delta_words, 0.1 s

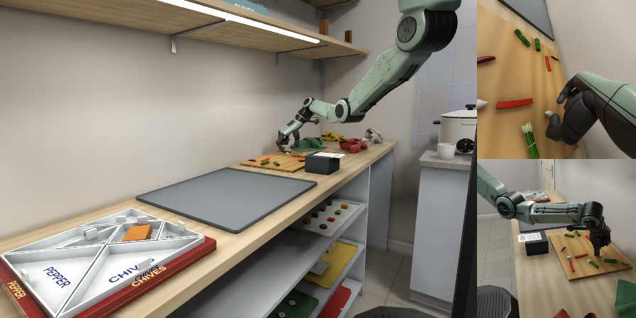R 252 286 1521, -5 97 22, -97 0 -22, 16, tips 22 32 128, 23 81 130, 8 53 89, -13 49 79. Base. Camera 333, -1 21 98, 100 4 0

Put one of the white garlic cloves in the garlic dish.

R right 2 down 12 away 6 tipaway 1 open 1t500499500i500500500m500501501r500500500
